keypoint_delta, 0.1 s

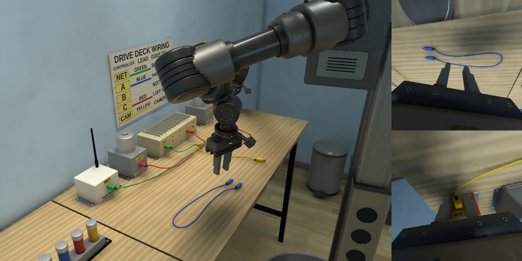R 177 631 1690, -25 96 15, -50 0 -86, 30. L 79 549 895, -6 99 8, -77 0 -64, 30. Base. Camera 681, 0 42 91, 100 0 0

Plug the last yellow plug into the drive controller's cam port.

R501497500 L500500500 B500500500
